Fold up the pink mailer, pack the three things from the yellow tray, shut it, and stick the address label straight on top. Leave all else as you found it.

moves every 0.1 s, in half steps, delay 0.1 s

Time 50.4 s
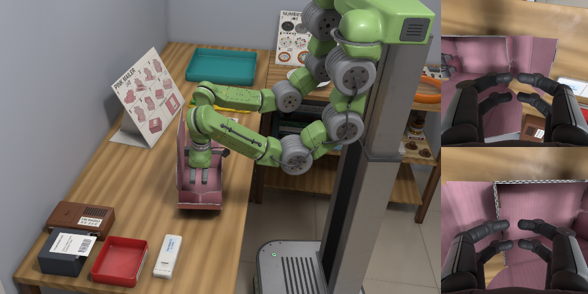C534 R489750598496598480498480402011t518485632i518513631m482513631r482490629e566697626 L488726536496598517497517402006t518511631i518490631m482489630r482512631e561696531

Rt500496503r500488507 L503470425495500502500
L502484458
Rr500488507
hold
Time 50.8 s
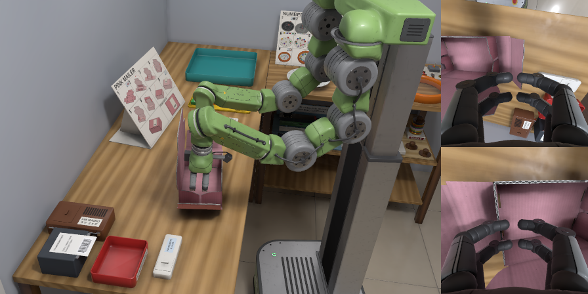C534 R489750598496598480499480402011t518485632i518513631m482513631r482489629e566697626 L489721524495599515497515401006t518511631i518490631m482489630r482511631e561690527

Rt501497502r500488508
hold
Rt501498502
Rr500488508 L498500504
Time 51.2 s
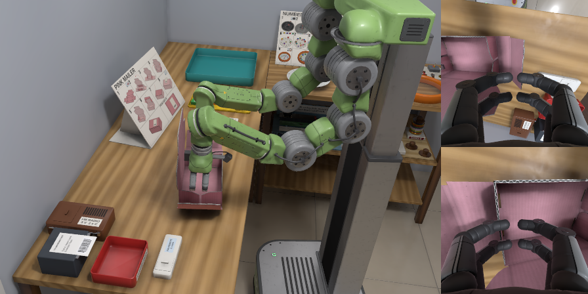C534 R489750598496598480499480402011t519486631i518513631m482513631r482488630e566697626 L489721524495599515497515401006t518511631i518490631m482489630r482511631e561690527

L500498504
hold
hold
Rt500497503
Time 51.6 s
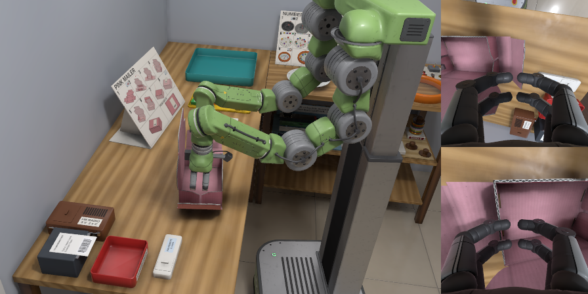C534 R489750598496598480498480402010t519487631i518513631m482513631r482487630e566697626 L489721524495599515497514401006t518511631i518490631m482489630r482511631e561689527

hold
Lt500505505i500495505m500495505r500505505
Rt499496503 Lt500518513i500478515m500478515r500521515
Lt500541517i500455518m500455518r500544518
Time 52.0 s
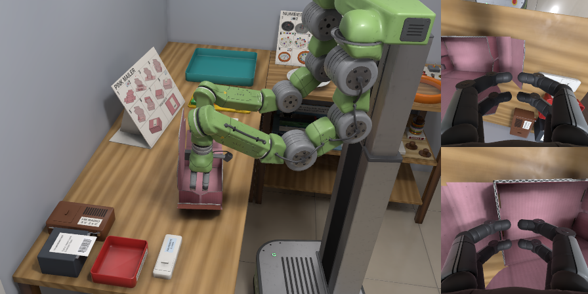C534 R489750598496598480498480402009t519488631i518513631m482513631r482487630e566697626 L489721524495599515497514401011t518514634i518487634m482486633r482514634e561689527

Rr500488508 Lt500550511i500447511m500447511r500553511
Lt500541502i500462502m500462502r500538502
Lt500524497i500477496m500477496r500523496
Rr500488507 L496502503i500490497m500490497
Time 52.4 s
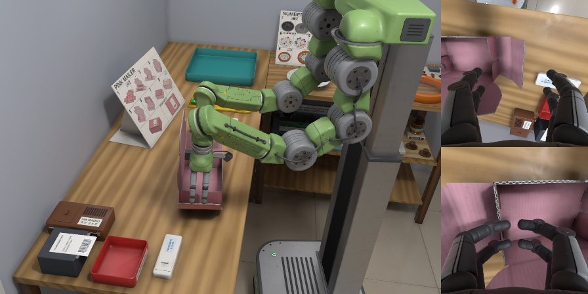C534 R489750598496598480498480402009t518487631i518513631m482513631r482487631e566697626 L489721524495599515497514401112t518563649i518436650m482436649r482564649e561689527

Rt500496502 Lt500504499
Lm500498500
Rt501496502 Lr500501500
hold
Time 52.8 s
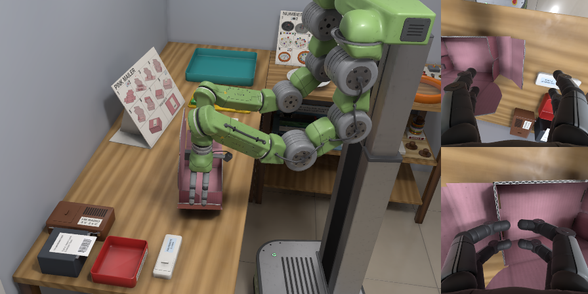C534 R489750598496598480498480402010t518487630i518513631m482513631r482487631e566697626 L489721524495599515497514401126t518574646i518426647m482426646r482573646e561689527

Rt501497503
L498502499t500496500i500503500m500503500r500496500
L498502490t500491500i500508500m500509500r500491500
Rt500496504 L497502480t500488500i500512500m500511500r500488500
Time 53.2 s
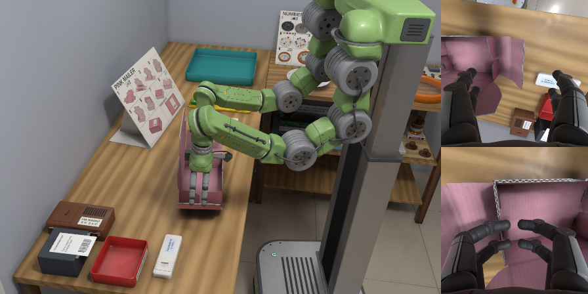C534 R489750598496598480498480402009t519487630i518513631m482513631r482487631e566697626 L489721524495599515497514401126t518573646i518427647m482427647r482573647e561689527

Re501506503 L496502473t500489500i500511500m500511500r500489500e501490494
L496502473497500501500t500492500i500511500m500511500r500489500e499492493
L498502474t500495500i500511500m500511500r500489500e499494493
Re501506503 L498504474t500496500i500511500m500511500r500489500e499492493
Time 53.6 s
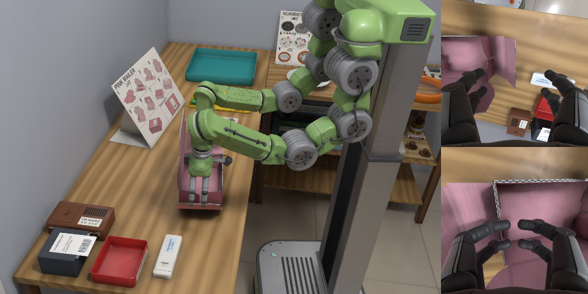C534 R489750598496598480498480402009t519487630i518513631m482513631r482487631e566697626 L489721518495599514497514401099t518558647i518443647m482442647r482557647e561688526

L498504474t500495500i500511500m500511500r500489500e497492492
Rt500496504e501508503 L498504474t500493500i500511500m500511500r500488500e499492493
Re501508503 L498502474t500492500i500511500m500511500r500488500e497490492
L497502476t500491500i500511500m500511500r500488500e496492491
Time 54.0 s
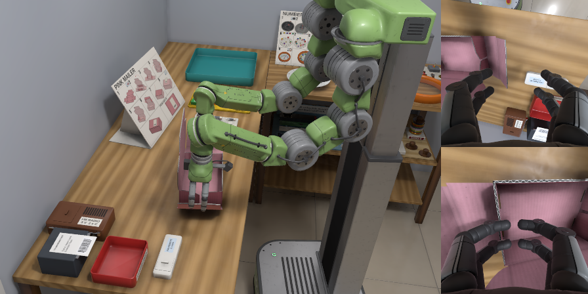C534 R489750598496598480498480402009t518487630i518513631m482513631r482487631e566698626 L489722513495599514497514401079t518551647i518456647m482456647r482543647e561687524

Rt500495504r500489506 L495502475t500491500i500510500m500511500r500495500e494496490
L496504473498500499500t500491500i500505500m500505500r500495500e494498490
L498504474t500491500i500504500m500504500r500496500e494498490
L498504474t500498500i500505499m500505499r500495499e496498491
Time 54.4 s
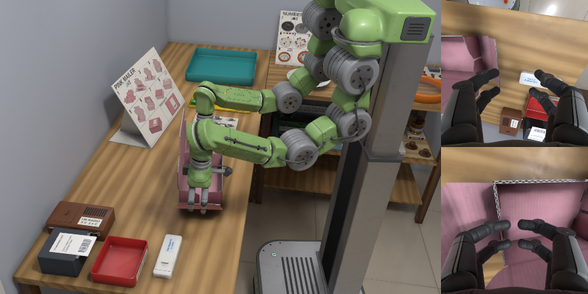C534 R489750598496598480498480402009t518487631i518513631m482513631r482487631e566698626 L488722508495599514497513401059t518541647i518466647m482466647r482536647e560686522

L497506476t500490498i500518496m500519496r500482496e496500491
L497510476497498501500t500496500i500501500m500501500r500499500e499502493
L497516480t500492499i500506499m500506499r500493499
L497520485496500500500t500500501i500491502m500491502r500508502
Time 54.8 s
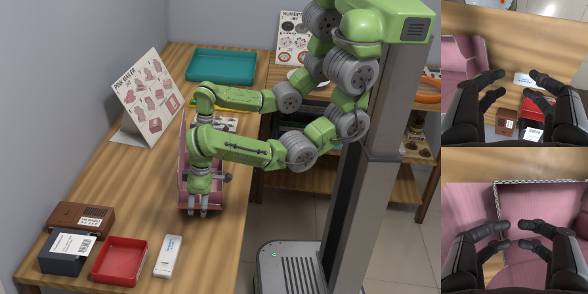C534 R489750598496598480498480402009t518487631i518513631m482513631r482487631e566698626 L488724502494599513498512401041t518532646i518475646m482475646r482526645e559686521

L498526487i500494501m500494501
L497528492496500500500
L499532497496500500500
Rr500490507 L497532501496500500500
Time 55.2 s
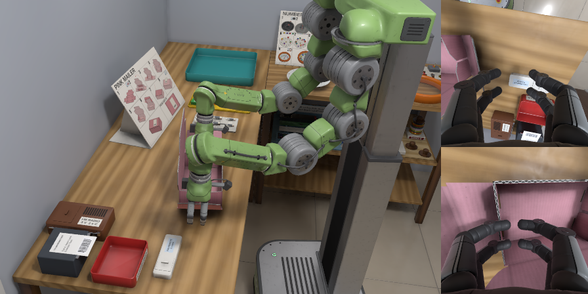C534 R489750598496598480498480402009t518487631i518513631m482513631r482487631e566698626 L488729499495599510497510401047t518532647i518469647m482469647r482531647e560688520

Rt500494504 L497532501496500500500
L497536501496500500500
Re502498501 L498558504
Rr500490506 L497578510
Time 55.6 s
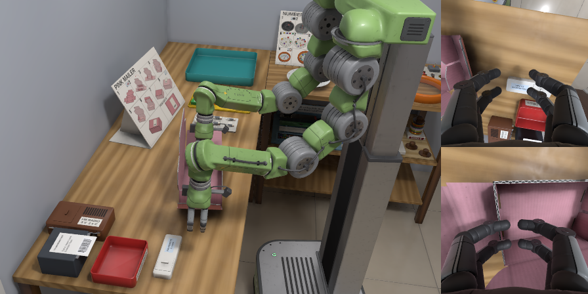C534 R489750598496598480498480402010t518487631i518513631m482513631r482487631e566698626 L488735499495600508497508400047t518532647i518468647m482468647r482532647e561691521

L499582527504500500500
Rt501496504 L499566545510500503500
L499528567518500505500
Rt501496503 L499490583522502505500
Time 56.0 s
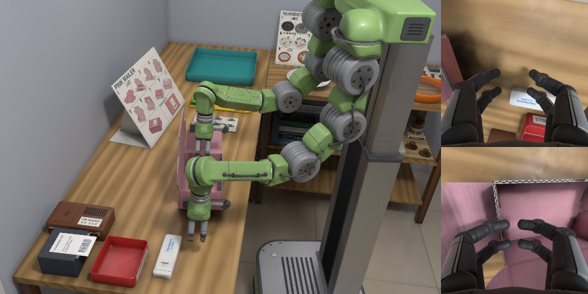C534 R489750598496598480498480402011t518486631i518513631m482513631r482487631e566697626 L488750503495599511497511401047t518532647i518468647m482468647r482532647e563696523

Rt500496503 L498462589524502506500
L500454586523502508500
Rr500490507 L499452583520502517500
Rt500497503 L501460584515502524500
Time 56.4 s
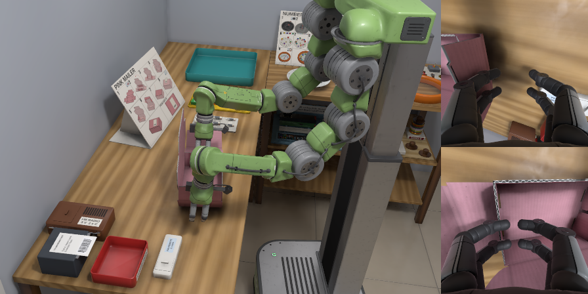C534 R489750598496598480498480402010t519486631i518513631m482513631r482487631e566697626 L488743523489595528495527404047t518532647i518468647m482468647r482532647e567697526

L502474578504500531500
L502484569495498536500
L504494561489496537500
L503498554488494536500i500499500
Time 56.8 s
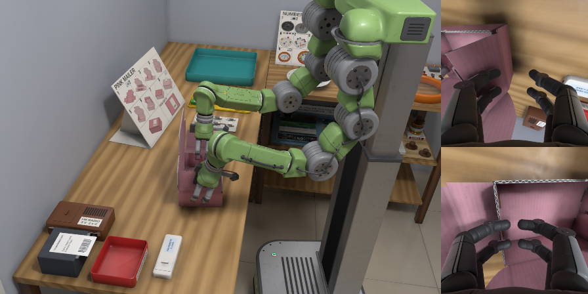C534 R489750598496598480498480402010t518487631i518513631m482513631r482487631e566697626 L489738538468590529489526404047t518532647i518469647m482468647r482532647e579701530

R505524503 L504506540486492535500
R505522503r500491507 L505512530486490535500i500497500
R505520503 L506516523486488535500i500495501
R505518503t500496502r500491506 L506520519484488535500i500493501
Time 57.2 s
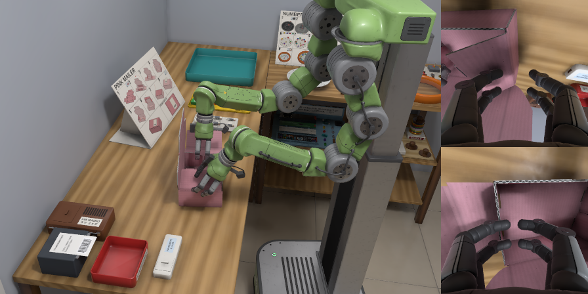C534 R489750598496598480499480402010t518487631i518513631m482513631r482487631e566697626 L489738545445582517490514402042t518532647i518473645m482468647r482532647e597703532

L507528517485488537500i500491502
L506536514487490538500i500490502
Rr500491505 L507544508491490538500i500490502
Rt500498502 L507548504492492537500i500492502
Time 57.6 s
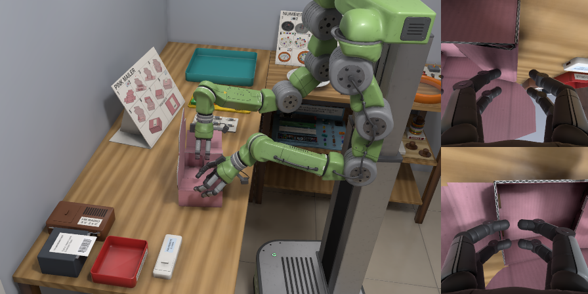C534 R489750598496598480499480402011t518486631i518513631m482513631r482487632e566697626 L490741547427568507495504400047t518532647i518469646m482468647r482532647e611703528

L505534503494496524500
Rt500499501r500491504 L501518503i500499501
Li500502500
Rt500499501 Li500504500
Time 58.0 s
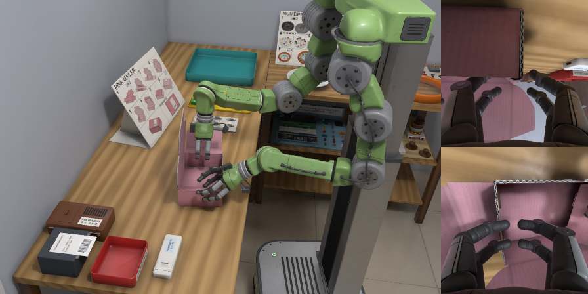C534 R489750598496598480499480402011t518486631i518513631m482513631r482487632e566697626 L491746548416554502498501400055t518532647i518461648m482468647r482532647e616703524

Li500505500
Li500505500
Rt500499502 Li500505499
Lt500498500i500502499m500503500r500497500
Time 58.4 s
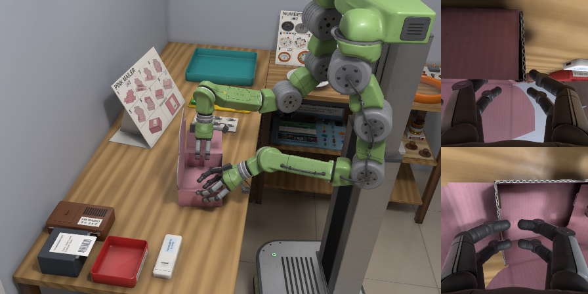C534 R489750598496598480499480402010t518487631i518513631m482513631r482487631e566697626 L491747548416554502498500400052t518532647i518464648m482468647r482532647e616703524

L497502496t500495500i500501499m500505500r500495500
L498502495500500500500t500495500m500505500r500495500
Lt500495500i500501500m500506500r500495500
Lt500495500i500501500m500506500r500495500
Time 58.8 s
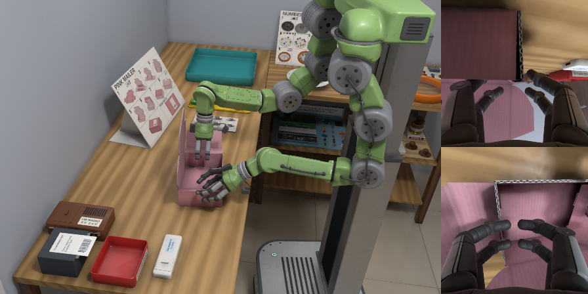C534 R489750598496598480499480402009t518488631i518513631m482513631r482487631e566697626 L491747547416554502498500400049t518528647i518463647m482472647r482528647e616703524

Rt500497502 Lt500495500i500501500m500506500r500495500
Lt500495500m500506500r500495500
Lt500495500i500501500m500506500r500495500
Lt500495500i500501500m500506500r500495500
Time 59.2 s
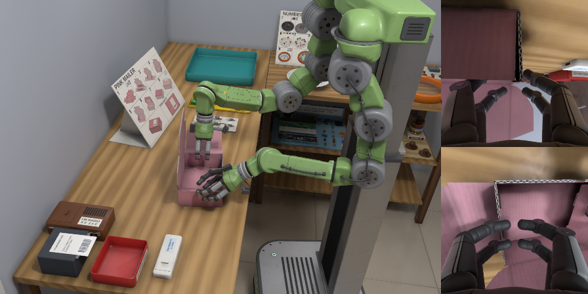C534 R489750598496598480499480402009t518487631i518513631m482513631r482487631e566697626 L491747547416554502498501400043t518521647i518462647m482480647r482521647e617703524

Lt500495500m500506500r500495500
Lt500495500m500506500r500494500
Lt500495500i500501500m500506500r500494500
Lt500495500m500506500r500494500
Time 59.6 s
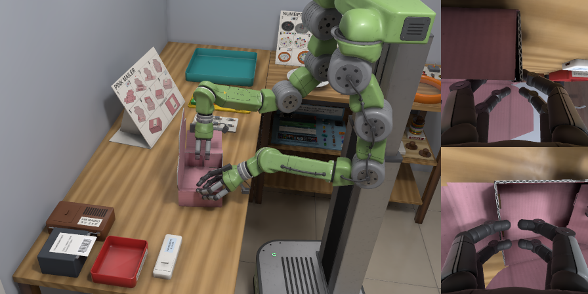C534 R489750598496598480499480402009t518487631i518513631m482513631r482487631e566697626 L491747547416554502498501400037t518515647i518462647m482487647r482515647e617703524

Lt500495500m500506500r500494500
Lt500500499m500506500r500494500
Li500501500m500505500r500494500
Lt500495498i500505499m500505498r500495498
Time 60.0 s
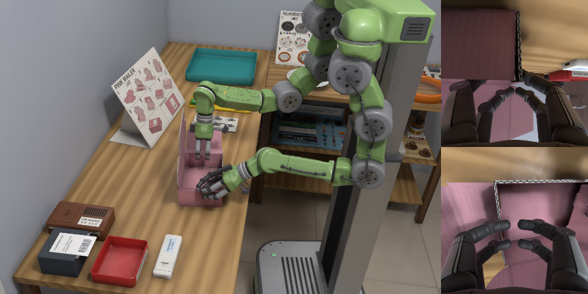C534 R489750598496598480499480402009t518487631i518513631m482513631r482487631e566697626 L491747547416554502498501400036t518513647i518461647m482493647r482509647e617703524

Lt500484494i500521496m500519490r500482490
Lt500476488i500536489m500531479r500470480
Lt500474485i500539486m500535474r500466476
Rr500491505 Lt500475486i500530489m500535475r500465476
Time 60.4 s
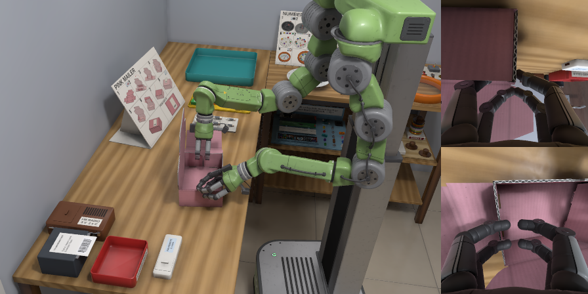C534 R489750598496598480499480402010t518487631i518513631m482513631r482487631e566697626 L491747547416554502498500400013t518506644i518476644m482496646r482506645e617703524

Lt500477487i500522492m500535475
Lt500478487
hold
Rr500493505
hold
Rr500494505
hold
Rt501498501
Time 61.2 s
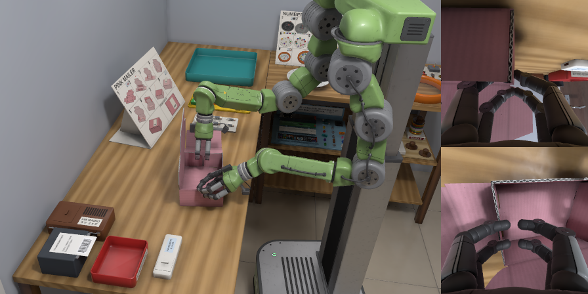C534 R489750598496598480499480402010t518487631i518513631m482513631r482486631e566697626 L491747547416555502498500400009t518503644i518478644m482496646r482506645e617703524

Rr500494505
hold
Rt500497502
hold
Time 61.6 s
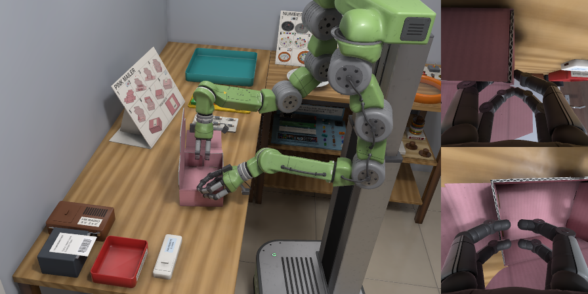C534 R489750598496598480499480402009t519487630i518513631m482513631r482487631e566697626 L491747547416555502498500400009t518503644i518478644m482496646r482506645e617703524

hold
L495502504
L495506504
Rr500494504 L496510503
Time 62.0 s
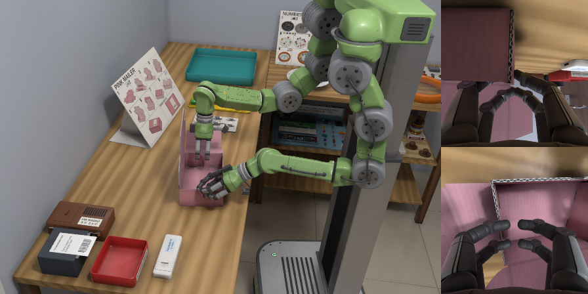C534 R489750598496598480499480402010t519487630i518513631m482513631r482487631e566697626 L491747547416555502498500400009t518503644i518478644m482496646r482506645e617703524

L496516503
L497522501
Rt499498503 L497526501
L497530501t501480487i500526489
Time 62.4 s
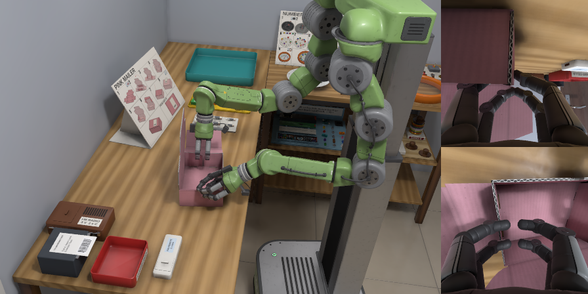C534 R489750598496598480499480402010t519487630i518513631m482513631r482487631e566697626 L491748547416554502498500400010t518503644i518478644m482496646r482506645e617703524

L498534499
Rr500495503 L498538499
Rt500496503 L498540499
Rr500496503
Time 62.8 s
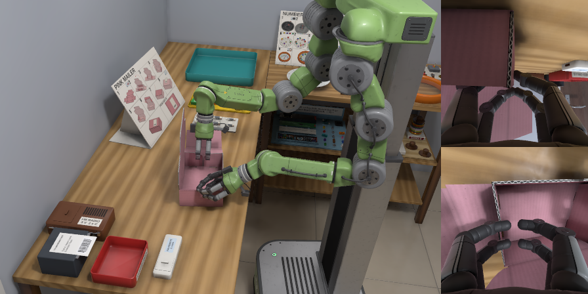C534 R490750598496598480499480402009t518488630i518513631m482513631r482486632e566697626 L491748547415553503498501400010t517503643i518477643m482496646r482506645e617703525

hold
Rt500495504
Rr500497502
Rt501495504
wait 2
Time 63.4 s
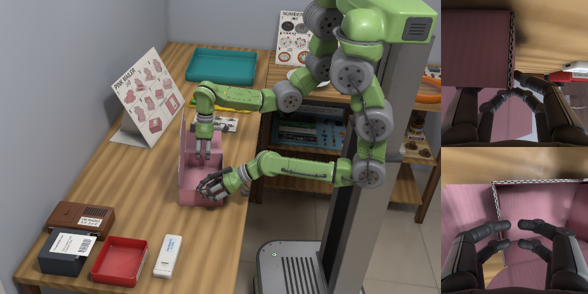C534 R490750598497598480499480402009t518488630i518513631m482513631r482486632e566697626 L491748547415553503498501400010t517503643i518477643m482496646r482506645e616703525

L499540497
Rt500494504r500498501 L499542497
L499544497
L499546497
hold
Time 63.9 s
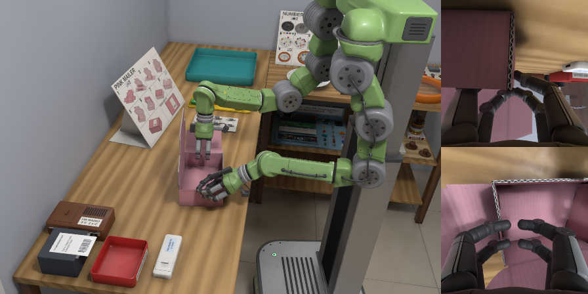C534 R490750598497598480499480402009t518488630i518513631m482513631r482486631e565697626 L491749547415553503497502400010t517503643i518477643m482496646r482506645e616703525

Rr500499501
hold
hold
Rr500499500
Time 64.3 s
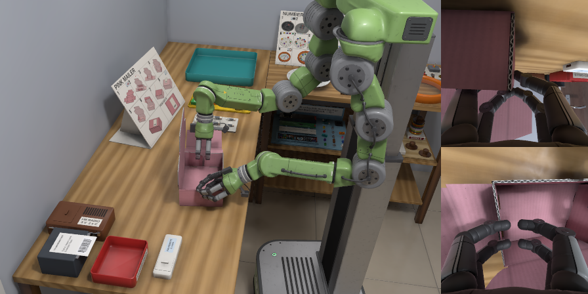C534 R490750598497598480499480402009t518487630i518513631m482513631r482486631e565697626 L491749547415552503497502400010t517503643i518477642m482496646r482506645e616703525

hold
hold
Rt501494504r500499501
hold
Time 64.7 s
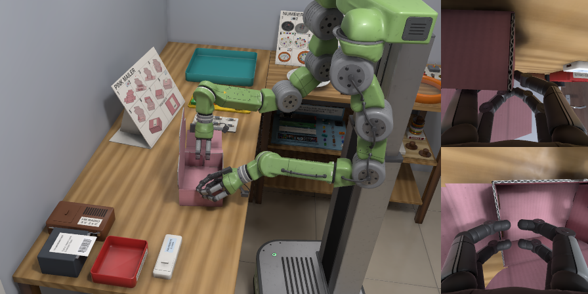C534 R490750598497598480499480402009t518487630i518513631m482513631r482487630e565697626 L491749547415552503497502400010t517503643i518477642m482496646r482505645e616703525

hold
L503528499t501488494i500516496m500523487r500478488
Rt500495504 L503512504t500498499i500503500m500504498r500496498
L500500504t500501500i500499500m500499500r500501500
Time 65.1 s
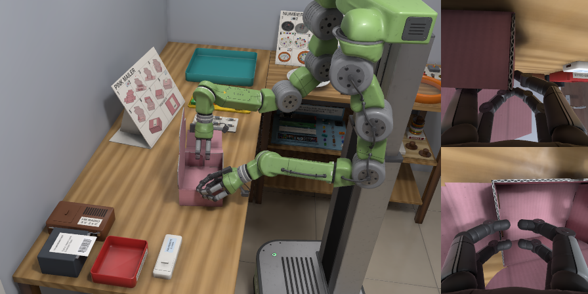C534 R490750598497598480499480402010t519487630i518513631m482513631r482487630e565697626 L491749547415553503497502400011t517503643i518477643m482496646r482506645e616703525

L501492503t500501499m500498500
Rr500496503 L499490502t500501499i500498500m500497500r500500499
Rr500495504 L499490502498500499500t500501499i500499500m500498500r500501499
Rr500495505 L496496500499500486500t501509500i500493501m500490500r500510500
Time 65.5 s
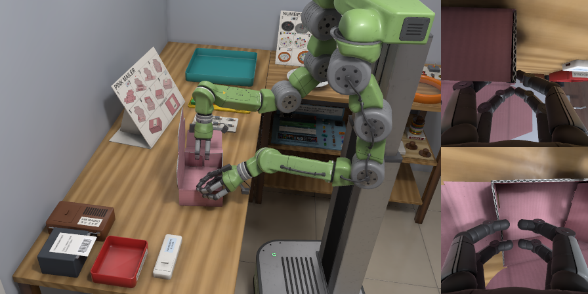C534 R489750598497598480499480402011t519486631i518513631m482513631r482490628e566697626 L491747547416555502498500400019t517508644i518473643m482493646r482508646e616703524

Rt499497503r500494505 L495502502499500472500t501512501i500490502m500487500r500512500
R507516499499500497500r500494505 L492506503499500463500t501512502i500488503r500510501
Rr500493505 L494510503500500462500t500506502i500490503m500493501r500506501
L492508503500500462500
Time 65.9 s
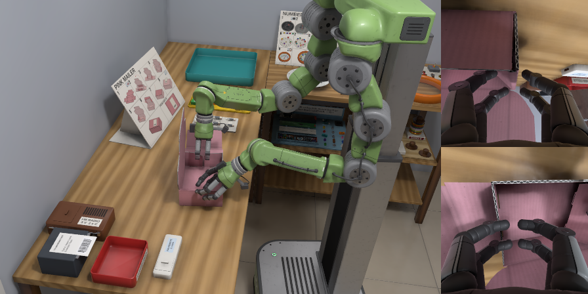C534 R489750598497598480499480402011t518486631i518513631m482513631r482489630e566697626 L491748548428569501498500400043t518520646i518461646m482481646r482519646e611703526

Rt500498502 L492508503498500461500i500497501
Rr500493504 L492508503498500461500m500499500
L494508503498500461500i500501500
L493510501501500460500i500502500
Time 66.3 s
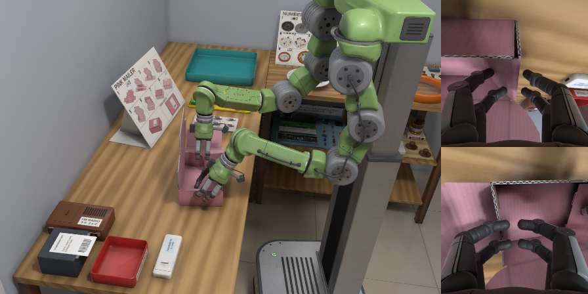C534 R489750598497598480499480402011t518486631i518513631m482513631r482488630e566697626 L490749548446584501498500400048t518521646i518457647m482479647r482521646e598705530

Rt501498502 L493514501501500460500i500505499
Rr500493505 L493524501498500461500i500506499
Rt501499501 L494534499498500461500i500507499
L493546496498498461500i500506500m500503500
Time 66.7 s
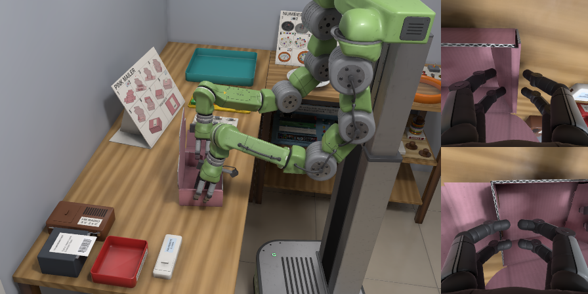C534 R489750598497598480499480402010t518486631i518513631m482513631r482488630e566697626 L489752548471596501497500400044t518521646i518461647m482477647r482521646e582703534

L493550496499498463500i500505500
L496536498499500477500i500505500
Li500505500m500508498
L503508495499500497500i500505500m500510498
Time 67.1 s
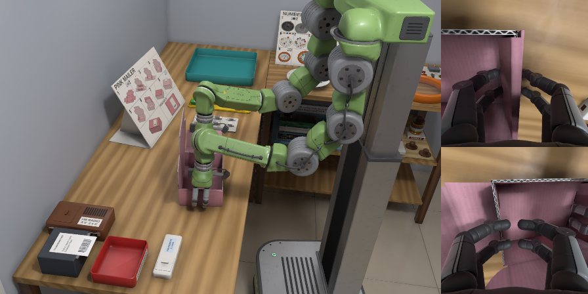C534 R489750598497598480498480402009t519487631i518513631m482513631r482488630e566697626 L489760549494600501497500400037t518521646i518468646m482473648r482521646e568701536

Rr500492505 Li500505500m500511498
Rt499498502 Li500505500m500512498
Lt501498500i500501500m500505499r500497500
Lt501495500i500499500m500503499r500495500
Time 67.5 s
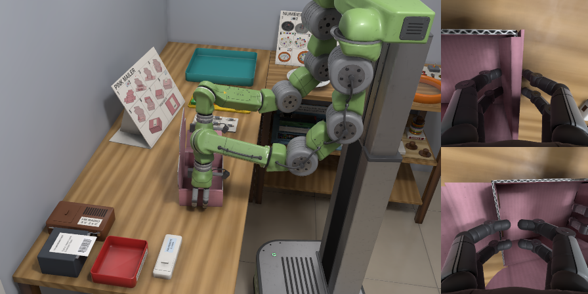C534 R489750598497598480498480402009t518487631i518513631m482513631r482488630e566697626 L489760549495600501497501400034t518521646i518471647m482473647r482521647e568701536

Lm500502499
Rt500498501 Lt500495500m500502499r500495500
Rr500492505 Lt500495500m500501500r500495500
Lt500495500m500501500r500495500
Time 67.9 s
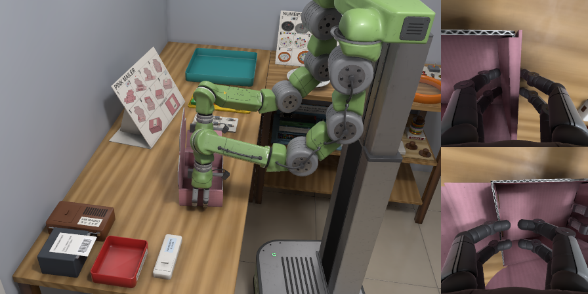C534 R489750598496598480498480402010t518487631i518513631m482513631r482488630e566697626 L489760548495600501497501400031t519515646i518469647m482471647r482515647e568701536

Lt500495500i500501500m500501500r500495500
Rt501498501 Lt500495500r500495500
Rr500491505 Lt500495500i500501500m500501500r500495500
Lt500496498i500508498m500509498r500493497
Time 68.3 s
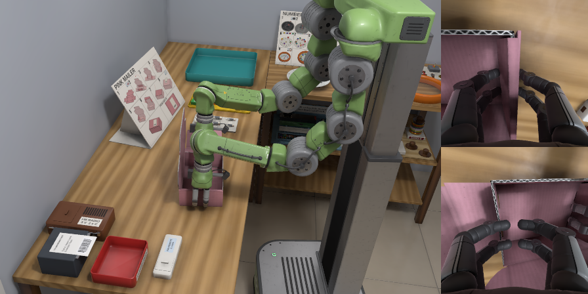C534 R489750598496598480499480402010t518487630i518513631m482513631r482487630e566697626 L489760548495600501498500400026t519510647i518468647m482469647r482510647e568701536

Lt500487493i500525493m500525492r500480489
Rt500498502r500492505 Lt500479487i500538485m500538484r500468479
Lt500477486i500541483m500541482r500466477
Li500533486m500533486
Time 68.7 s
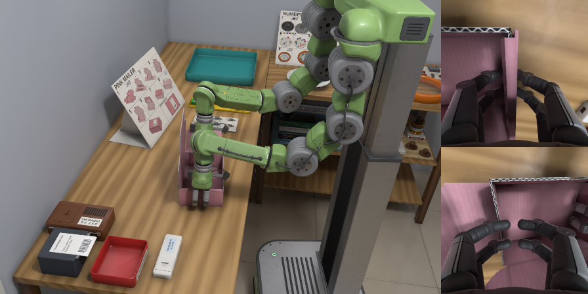C534 R489750598496598480499480402010t519487630i518513631m482513631r482486631e566697626 L489761547495600500498500400007t519503643i518481644m482482643r482504644e568701536

Rr500493505 Lt500481489i500525489m500525489r500470480
R505518503
hold
Rt499499502
Rr500494505
hold
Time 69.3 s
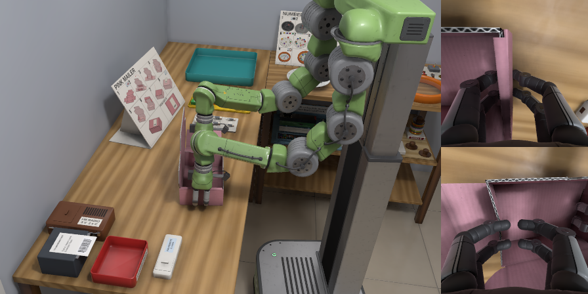C534 R489750598496598480498480402009t518487630i518513631m482513631r482487631e566697626 L489761547495600500498500400003t519501643i518482644m482483643r482502643e568701536

Rt500498502
hold
hold
L499500502500500500500
Rr500492506
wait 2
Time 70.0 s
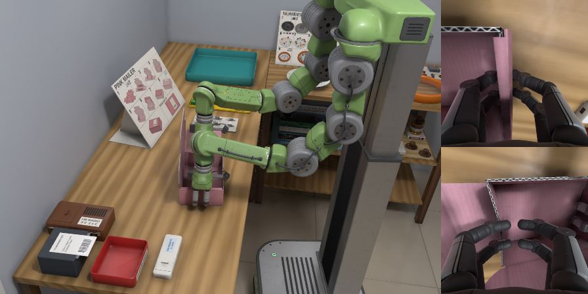C534 R489750598496598480498480402009t518488631i518513631m482513631r482488630e566697626 L489761547495600500498500400003t519501643i518482644m482483644r482502643e568701536

Rt501497502 L499500502
hold
hold
Rr500491505
Rt500496502 Lt500485491i500523491m500523491r500475484
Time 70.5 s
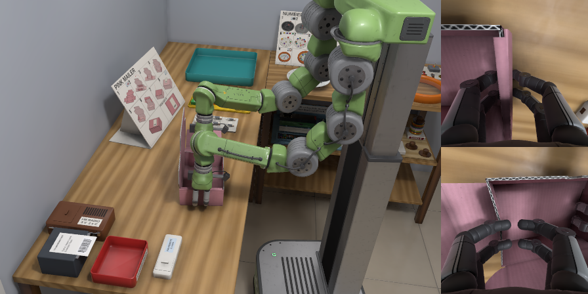C534 R489750598496598480498480402009t519488630i518513631m482513631r482488631e566697626 L489761547495600500498500400003t519501643i518482644m482483644r482502643e568701536

Lt500493497i500510497m500510497r500489495
Lt500501500i500500501m500500501r500500501
Li500499500m500499500r500501500
Lt500501499i500499499m500499499r500501499
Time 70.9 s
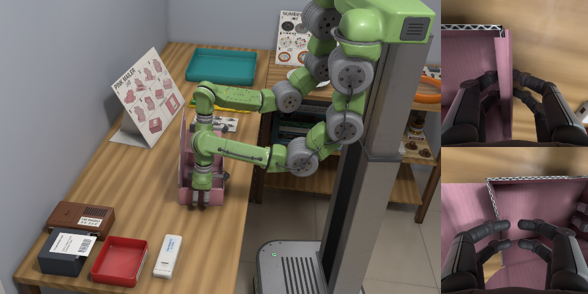C534 R489750598497598480499480402010t519487630i518513631m482513631r482487631e566697626 L489761547495600500498500400005t519502644i518481644m482482644r482502644e568701536

Lt500501499i500498499m500498499r500501498
Rt500497503 Lt500505500i500496500m500496500r500504499
L500500500t500514501i500492501m500492501r500514501
Lt500514502i500493502m500493502r500514502
